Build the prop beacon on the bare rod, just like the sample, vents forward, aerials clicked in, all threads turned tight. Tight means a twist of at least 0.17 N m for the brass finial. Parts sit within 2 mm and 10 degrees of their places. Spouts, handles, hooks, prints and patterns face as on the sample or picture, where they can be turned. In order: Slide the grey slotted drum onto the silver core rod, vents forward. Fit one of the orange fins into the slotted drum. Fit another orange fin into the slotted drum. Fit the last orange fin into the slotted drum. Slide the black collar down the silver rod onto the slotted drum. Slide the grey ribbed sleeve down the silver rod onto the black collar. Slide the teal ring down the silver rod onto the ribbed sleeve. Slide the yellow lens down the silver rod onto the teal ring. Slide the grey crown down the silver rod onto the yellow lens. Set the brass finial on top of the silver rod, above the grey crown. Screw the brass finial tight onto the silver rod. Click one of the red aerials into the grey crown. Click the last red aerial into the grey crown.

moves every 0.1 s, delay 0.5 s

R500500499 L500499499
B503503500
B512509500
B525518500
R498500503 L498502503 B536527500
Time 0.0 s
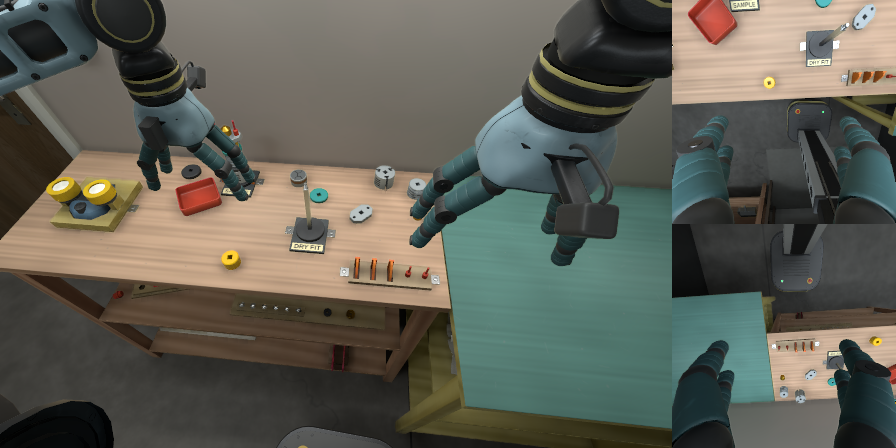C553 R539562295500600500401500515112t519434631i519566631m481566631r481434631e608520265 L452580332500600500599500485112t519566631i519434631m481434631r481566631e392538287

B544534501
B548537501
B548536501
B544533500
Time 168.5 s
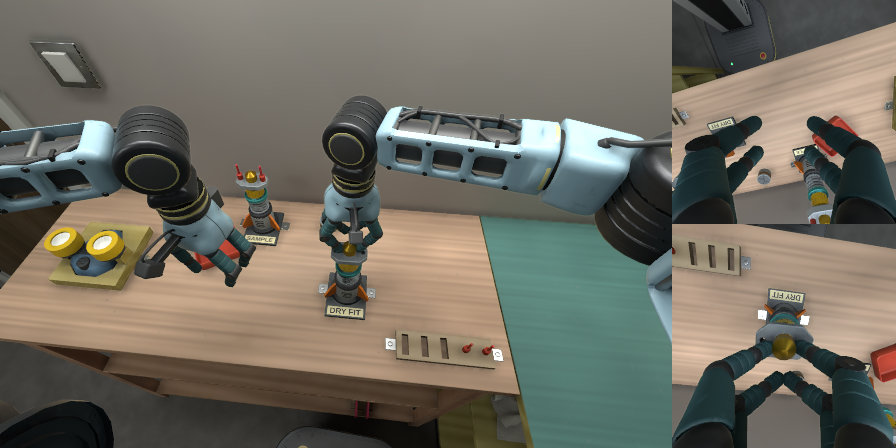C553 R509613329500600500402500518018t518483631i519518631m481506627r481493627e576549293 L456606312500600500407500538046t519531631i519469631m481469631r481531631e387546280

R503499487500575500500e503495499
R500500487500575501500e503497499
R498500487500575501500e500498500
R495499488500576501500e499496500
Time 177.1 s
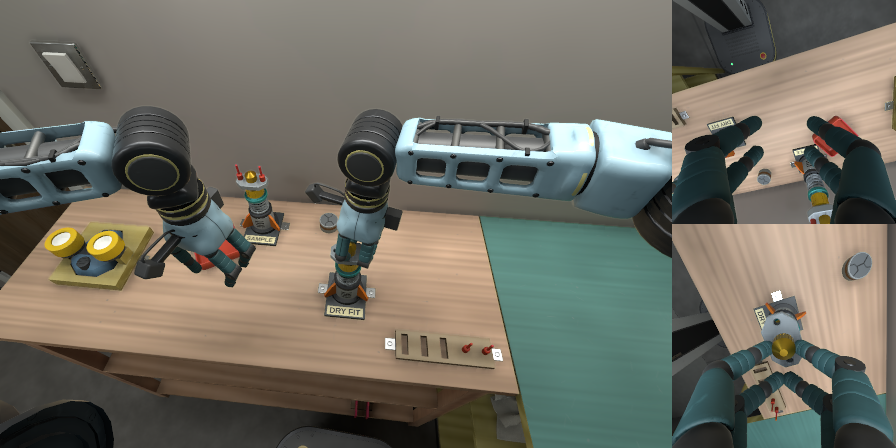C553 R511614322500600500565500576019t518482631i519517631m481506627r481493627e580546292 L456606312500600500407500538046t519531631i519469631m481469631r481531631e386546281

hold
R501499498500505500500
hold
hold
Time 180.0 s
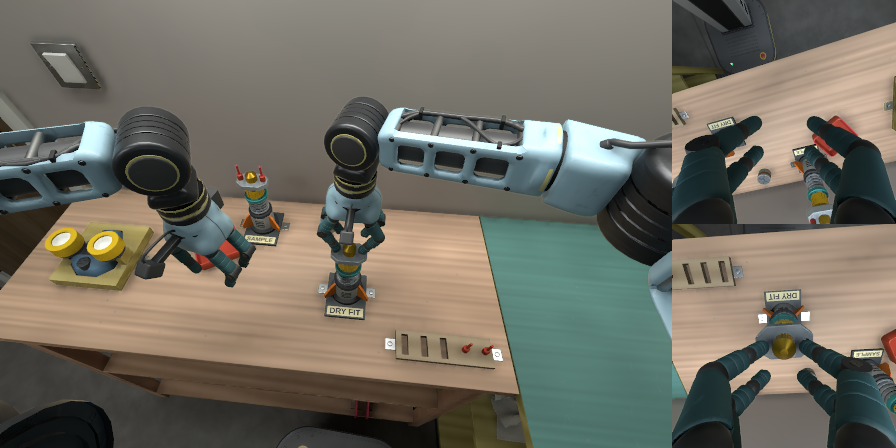C553 R507614329500600500400500492030t518477631i519524631m481522631r481477631e574549293 L456606312500600500407500538046t519531631i519469631m481469631r481531631e386547281

R499499487500425500500e504501499
R501499487500425500500e505501499
R504499488500425500500e506501499
R506500488500426500500e509500498
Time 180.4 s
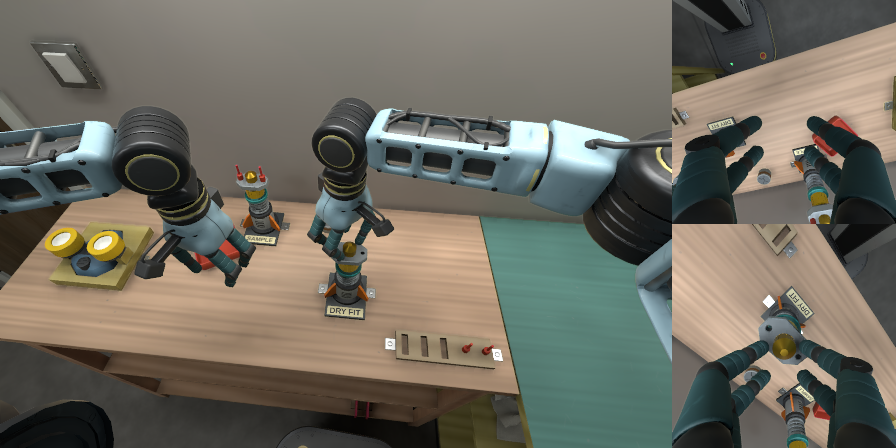C553 R504614327500600500452500412030t518477631i519524631m481523631r481477631e572550294 L456606312500600500407500538046t519531631i519469631m481469631r481531631e387547281

R507499490500437500500
R507499493500451500500
R504499496500470500500
hold
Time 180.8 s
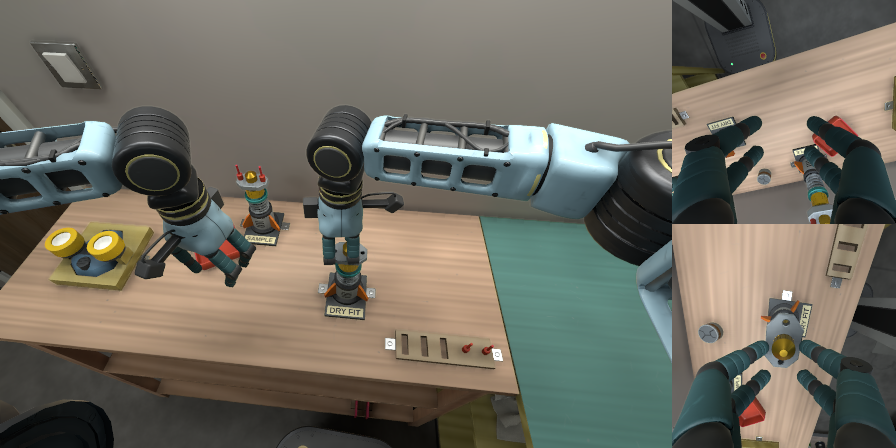C553 R503614324500600500527500404030t518477631i519524631m481523631r481477631e574550293 L456606312500600500407500538046t519531631i519469631m481469631r481531631e387547281

R501500499500495500500
hold
hold
hold
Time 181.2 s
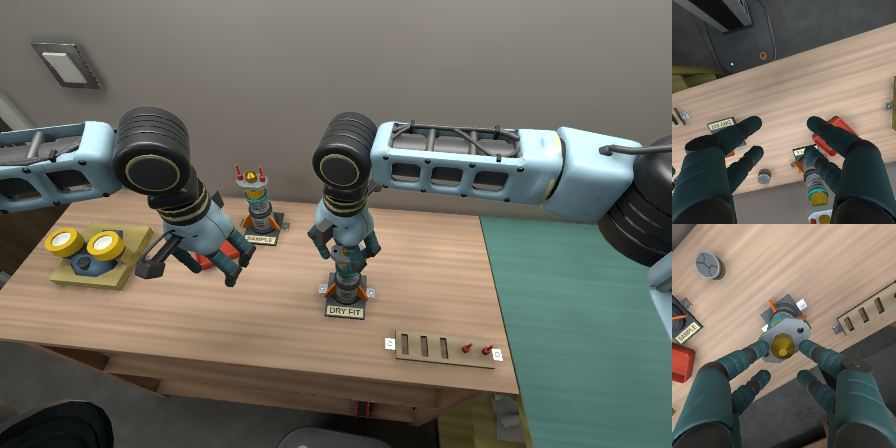C553 R505614321500600500583500444030t518477631i519524631m481523631r481477631e576550293 L456606312500600500407500538046t519531631i519469631m481469631r481531631e386547281

Rt500504501i500494500m500496501r500505500
R501499498t500504501
Rt500505500i500494500m500496500r500505500
Rt500506500i500494500m500494500r500505500
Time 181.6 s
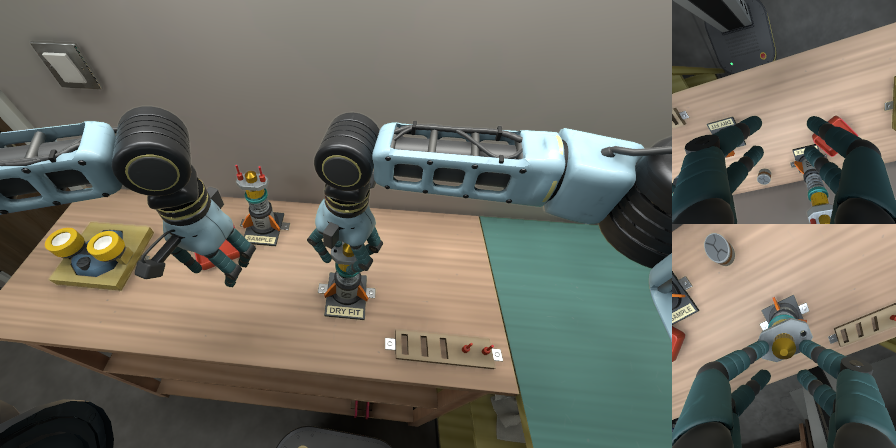C553 R505614321500600500587500451030t518477631i519523631m481522631r481477631e576550293 L456606312500600500407500538046t519531631i519469631m481469631r481531631e386547281

Rt500504498i500495498m500495498r500504498
Rt500508497i500489496m500490497r500509497
Rt500511495i500483493m500486494r500514494
Ri500483493
R500499500500509500500t500512496i500482493m500492497r500509497
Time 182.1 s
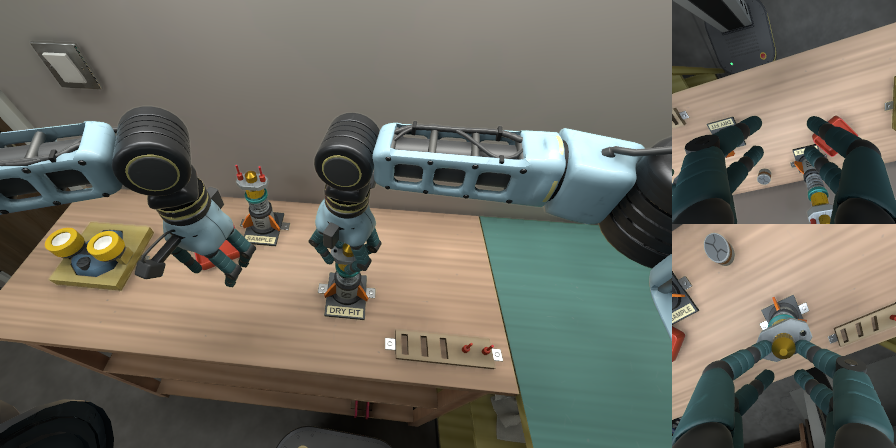C553 R505614321500600500587500451021t518481632i519519632m481518631r481482631e576550293 L456606312500600500407500538046t519531631i519469631m481469631r481531631e386547281

R498499501500524500500r500505498
R496499503500543500500
R495499506501559500500e493498501
R496499508501569500500e490496502
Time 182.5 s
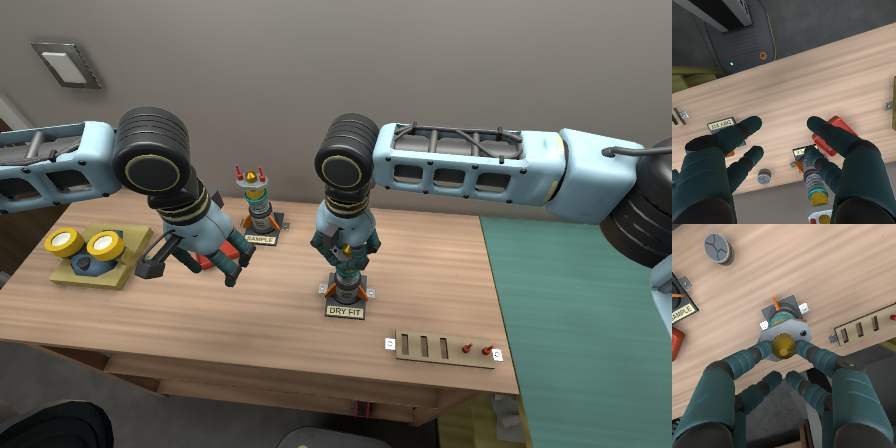C553 R505614321500600500587500450019t518482631i519517631m481506627r481493627e576550293 L456606312500600500407500538046t519531631i519469631m481469631r481531631e386547281

R498499510500574500500
R500499510500575500500
R503499510500576500500
R505499510501576500500e498499500
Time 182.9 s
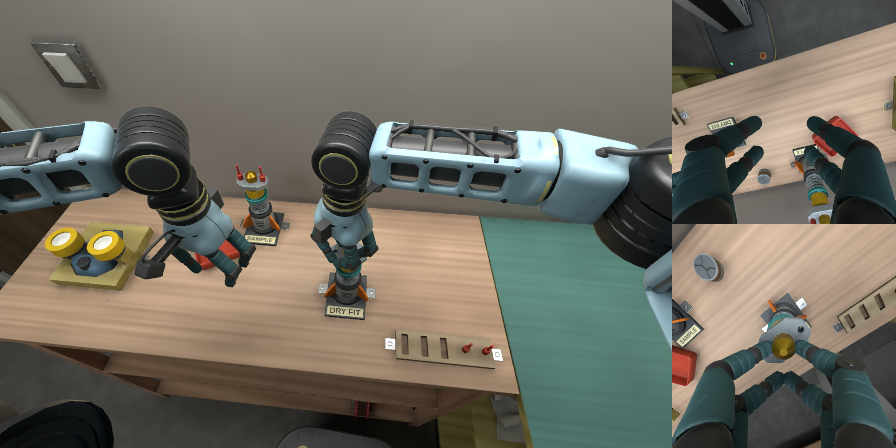C553 R504614322500600500552500415019t518482631i519517631m481506627r481494627e575551293 L456606312500600500407500538046t519531631i519469631m481469631r481531631e387547281

R508499509501576500500e500497500
R510499507500576500500e503495499
R511499505500576501500
R512499502500576500500
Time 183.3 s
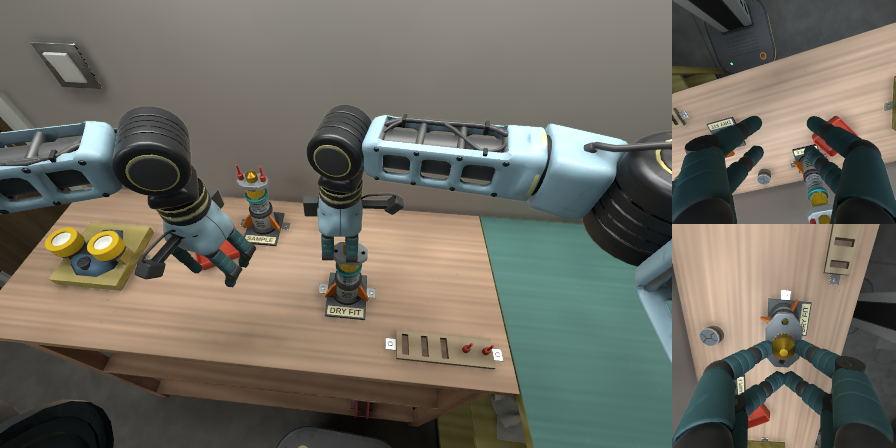C553 R503614326500600500478500402019t518483631i519517631m481506627r481494627e573550294 L456606312500600500407500538046t519531631i519469631m481469631r481531631e387546281

R513499500500576500500
R513499497500575500500e509497498
R512499495500575500500
R511499492500576500500
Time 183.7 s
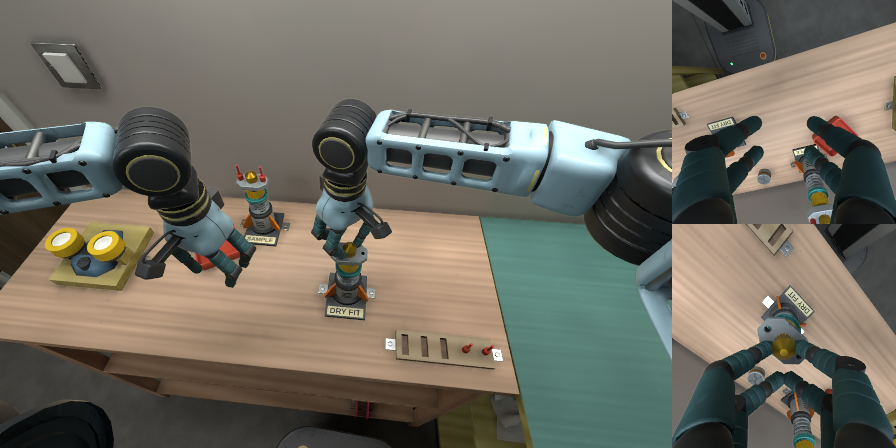C553 R506614329500600500410500456019t518483631i519518631m481506627r481494627e573549293 L456606312500600500407500538046t519531631i519469631m481469631r481531631e387546281

R510499490500576500500
R508499489500576500500e510497497
R505499488500576500500e506494498
R502499487500576500500
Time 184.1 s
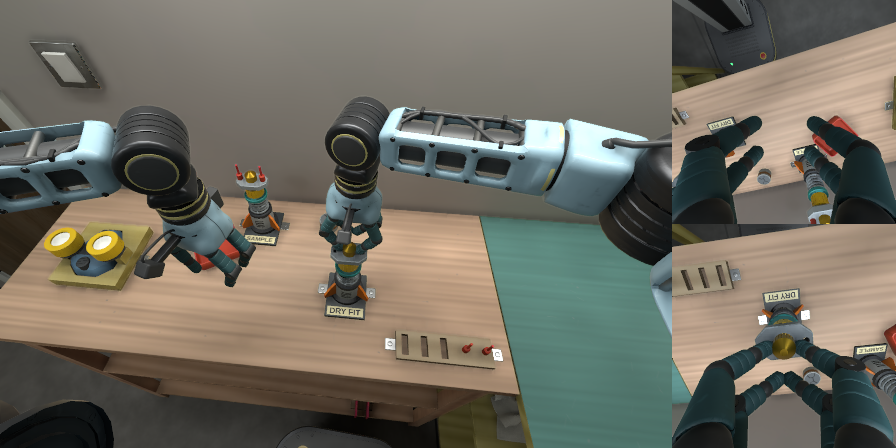C553 R510614329500600500409500541019t518483631i519518631m481506627r481494627e577548293 L456606312500600500407500538046t519531631i519469631m481469631r481531631e386546280

R500499487500576501500
R498499487500576501500
R495499488500576501500e499496500
R494499490500569500500
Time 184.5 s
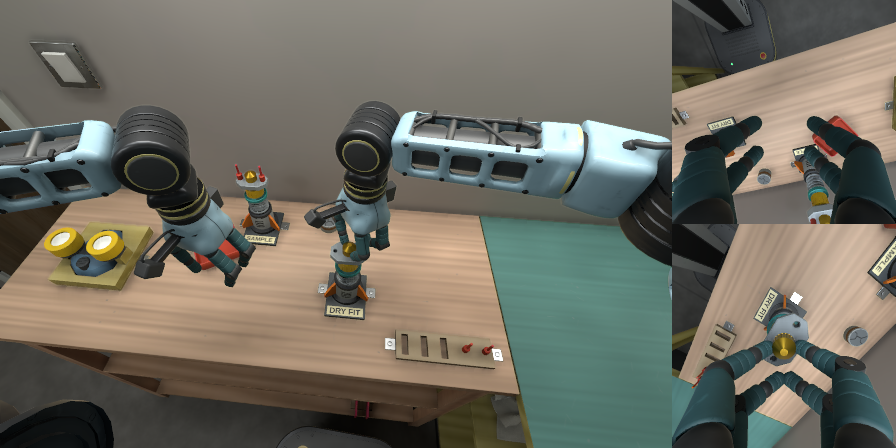C553 R512614326500600500474500597019t518483631i519518631m481506627r481494627e580548292 L456606312500600500407500538046t519531631i519469631m481469631r481531631e386546280

R494499493500558500500
R496499495500540500500
R498499497500522500500
hold
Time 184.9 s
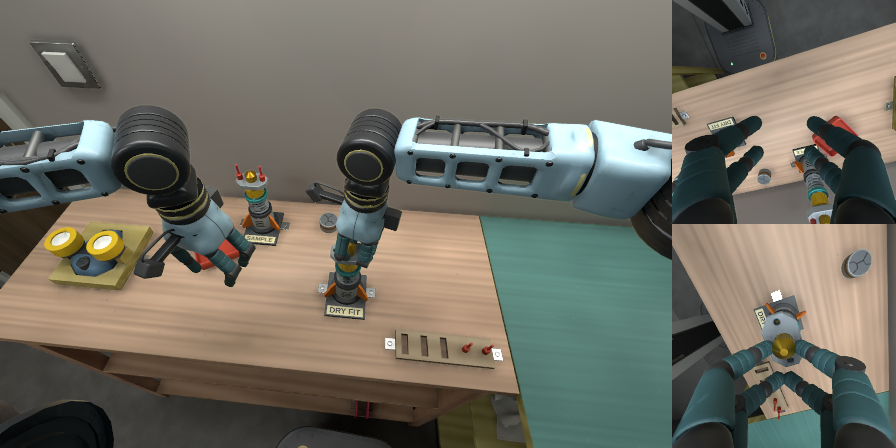C553 R511614322500600500567500574019t518483631i519518631m481506627r481494627e581547292 L456606312500600500407500538046t519531631i519469631m481469631r481531631e386547281

hold
hold
hold
R501499499500502501500t500506498i500490497m500498499r500502499
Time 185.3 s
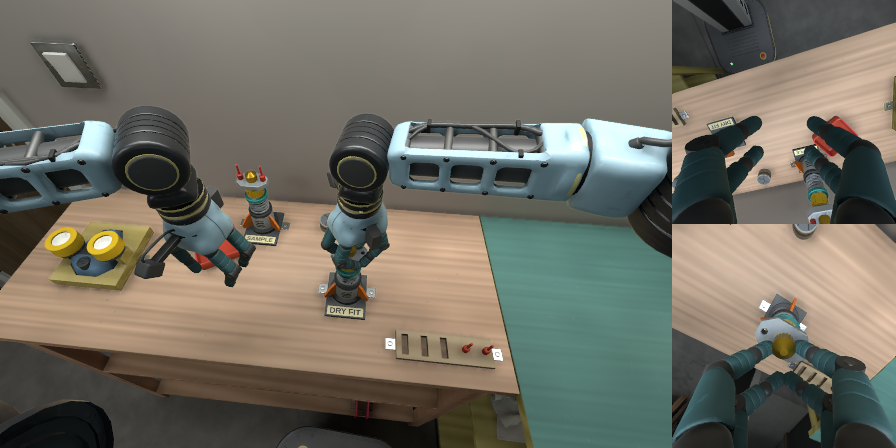C553 R510614320500600500592500538019t518483631i519518631m481506627r481494627e580546292 L456606312500600500407500538046t519531631i519469631m481469631r481531631e387546281

R501499499500500501500t500499500i500499500m500499500r500499500
R503499500500486500500t500498500i500502500m500502500r500498500
R506499501501467500500t500496500i500504500m500504500r500496500
R507500504501448500500t500494499i500506499m500511501r500491501e504502499
R508500506500436500500t500495500i500504500m500512503r500489503e504502499
R507500508500430500500t500499500i500502500m500511503r500489503e501502500
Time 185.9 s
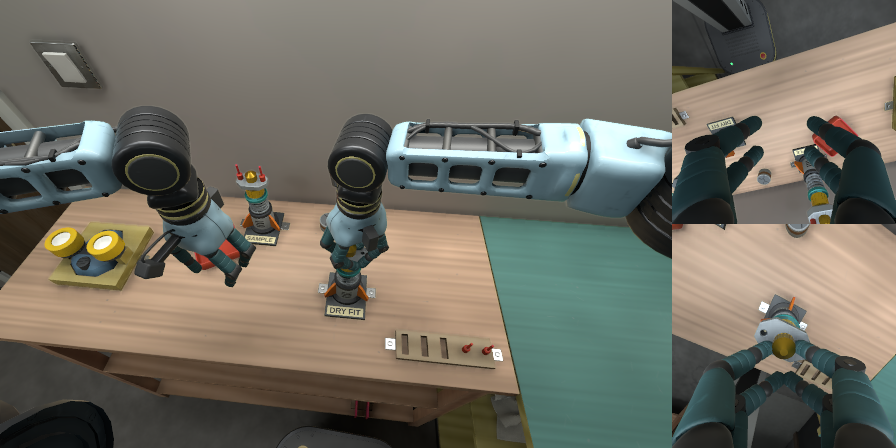C553 R509614320500600500593500536020t518482631i519518632m481506628r481493627e580546292 L456606312500600500407500538046t519531631i519469631m481469631r481531631e387546281

R506499509500428500500m500507502e500501500
R503499510500427500500m500505501r500495501
R501499511500427500500
R498500510500426500500
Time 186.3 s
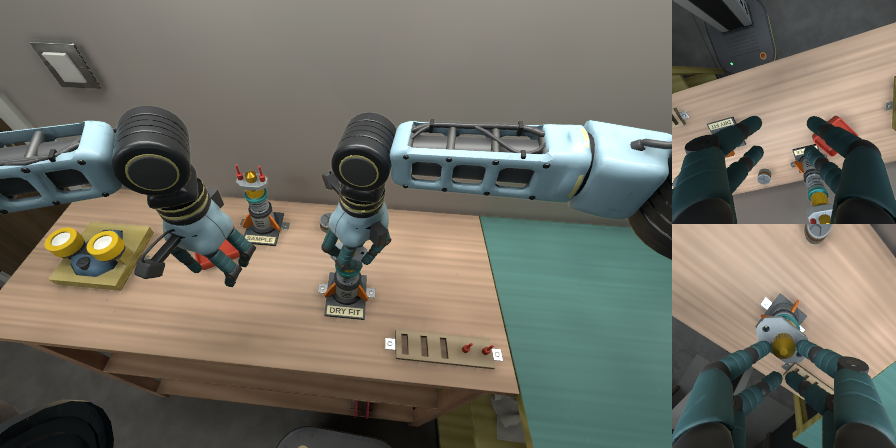C553 R511614321500600500572500570030t518477631i519523631m481513628r481487628e581547292 L456606312500600500407500538046t519531631i519469631m481469631r481531631e386546281

R496500509501426500500e490502503
R493499508501426500500
R492499506501427500500
R490499504500427500500
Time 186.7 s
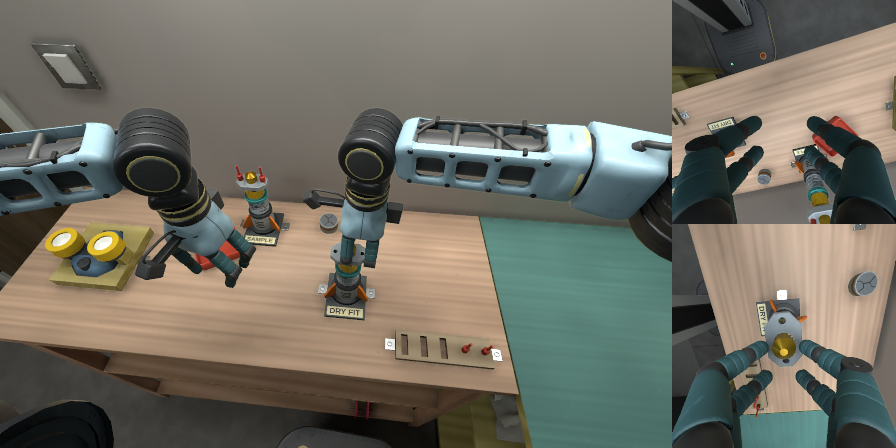C553 R512614325500600500496500600031t518477631i519524631m481522631r481478631e580548292 L456607312500600500407500538046t519531631i519469631m481469631r481531631e386547281

R490500502500428500500e487501503
R491500500500438500500e490501502
R494500498501452500500e492500502
R497499497501471500500
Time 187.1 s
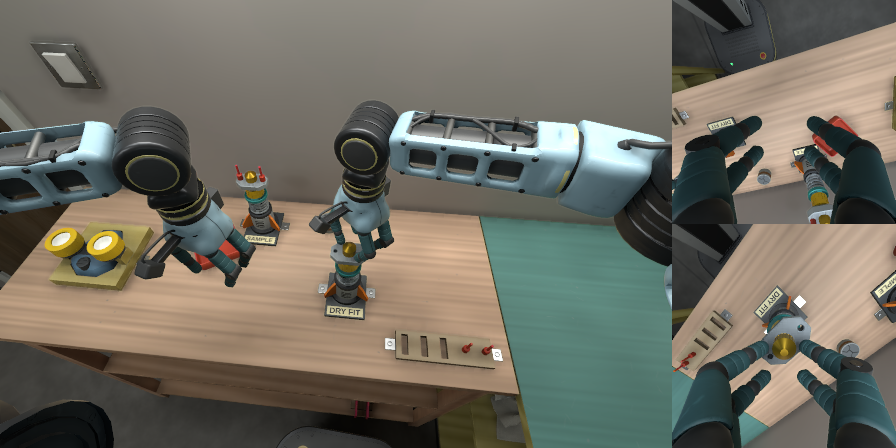C553 R510614329500600500415500553030t518477631i519524631m481523631r481477631e577548293 L456606312500600500407500538046t519531631i519469631m481469631r481531631e386546281

R499499498
R500499499500495500500
hold
hold
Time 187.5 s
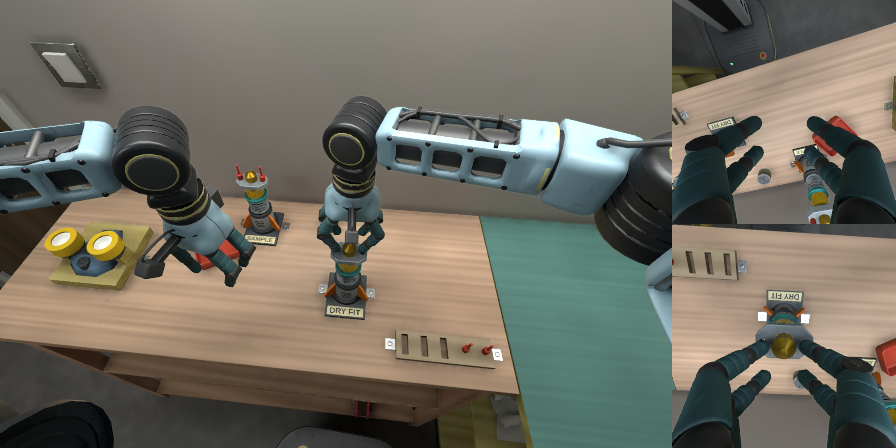C553 R507614330500600500402500482030t518477631i519524631m481523631r481477631e574549293 L456606312500600500407500538046t519531631i519469631m481469631r481531631e387547281

hold
Rt501505500i500494500m500495500r500504500
hold
Rt500505500i500494500r500504500
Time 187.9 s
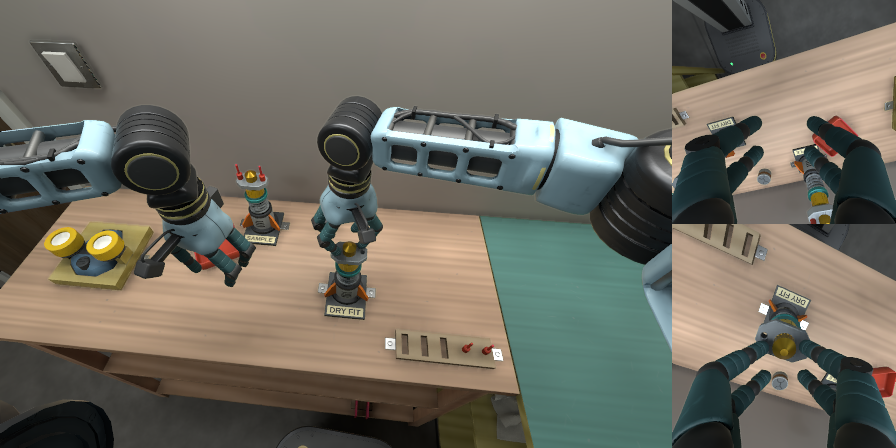C553 R506613329500600500405500469030t518477631i519524631m481523631r481477631e573549293 L456606312500600500407500538046t519531631i519469631m481469631r481531631e386546281

Rt500505500i500494499m500495500r500504500
Rt500499500i500499499r500504500
Rt500501500i500497499m500499500r500500501
Rt500505498i500491497m500495498r500505498
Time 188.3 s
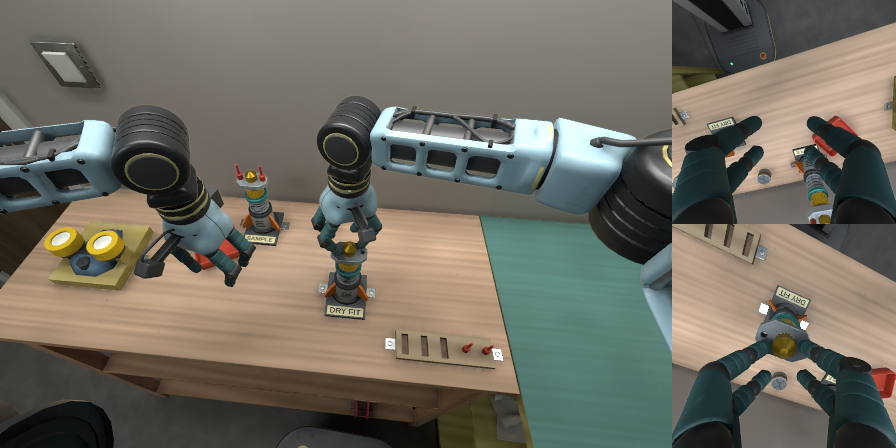C553 R506613329500600500405500469022t519481631i519519631m481519631r481480631e573549293 L456606312500600500407500538046t519531631i519469631m481469631r481531631e386546281

Rt500510497i500485495m500489496r500511496
Rt500512496i500482493m500486494r500514494
Ri500482493
R502499499500508500500i500481493
R504499499500521500500t500511496
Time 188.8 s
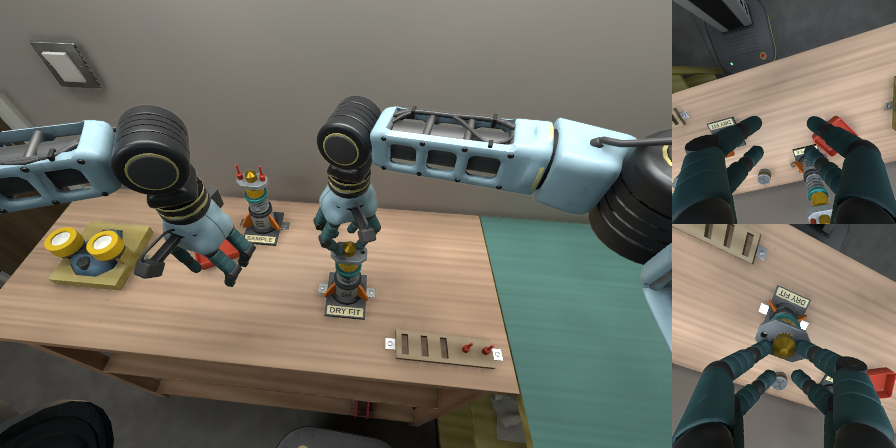C553 R506613329500600500405500469021t519482631i519519631m481515631r481484631e573549293 L456606312500600500407500538046t519531631i519469631m481469631r481531631e386546281

R507499499500537500500
R509499498500551500500e508498498
R511499497500561500500e508496498
R511499495500565500500
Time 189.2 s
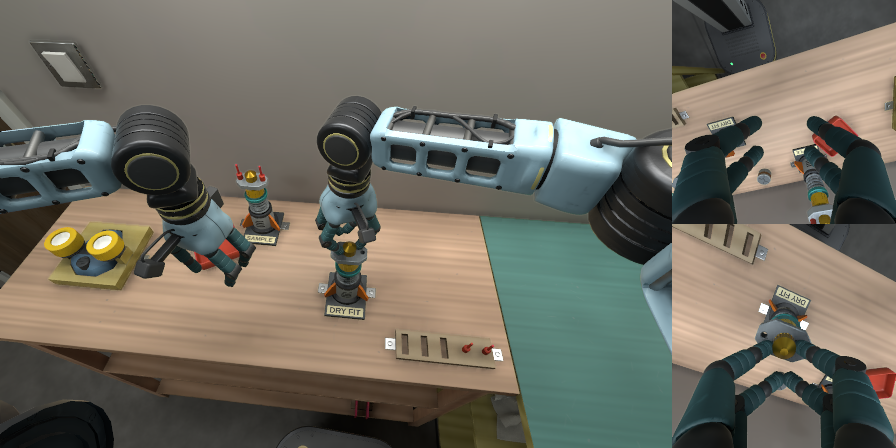C553 R506614329500600500405500470019t519483631i519518631m481506627r481493627e573549293 L456606312500600500407500538046t519531631i519469631m481469631r481531631e386546281

R509499494500561500500
R507499494500550500500
R505499495500535500500
R503499496500519500500
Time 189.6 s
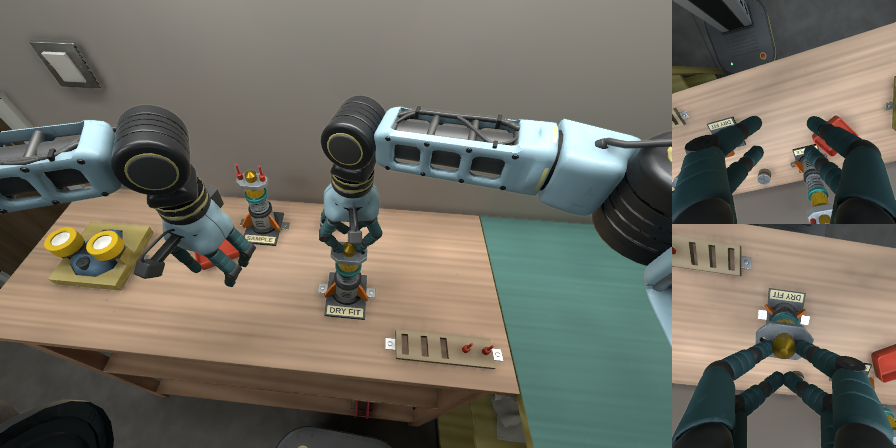C553 R509614329500600500403500522018t518483631i519518631m481506627r481493627e576549293 L456606312500600500407500538046t519531631i519469631m481469631r481531631e386547280

hold
hold
hold
hold
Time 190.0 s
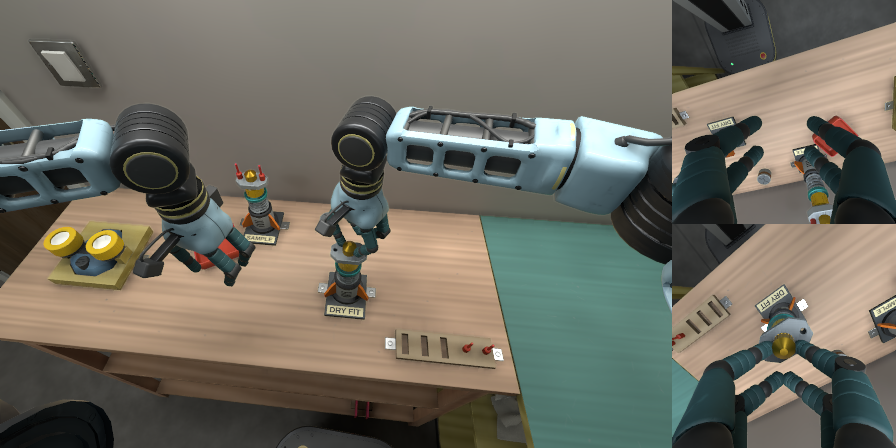C553 R511613328500600500430500572018t518483631i519517631m481506627r481493627e578548292 L456605312500600500407500538046t519531631i519469631m481469631r481531631e386546280

Rt501518493i499472487m500486493r500514493
Rt501526487i499461476m500476484r500525484
R500499497500506501500t501526486i499461475m500475483r500525483
R500499495500515501500t501527486i499460475r500525483
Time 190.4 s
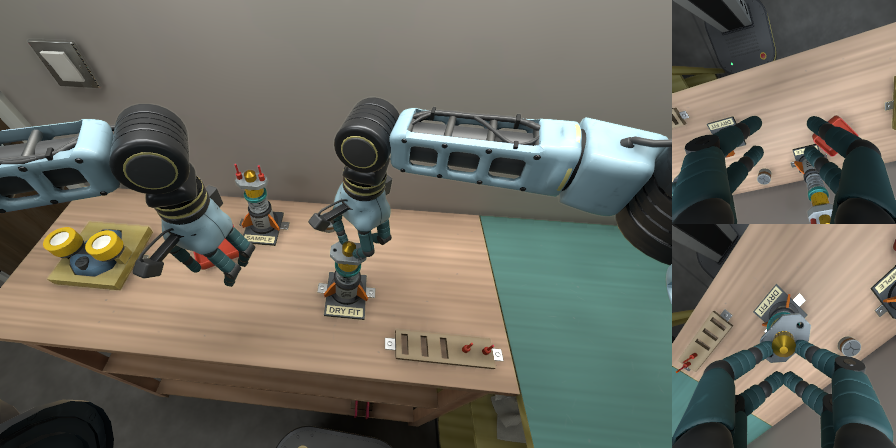C553 R512613328500600500439500579017t518484631i519517631m481505627r481494627e578548292 L456606312500600500407500538046t519531631i519469631m481469631r481531631e386546280

R501499494500524501500i499460474e501497500
R501499493500528500500i499460474m500475483
R500499494500525500500
R499499495500516500500
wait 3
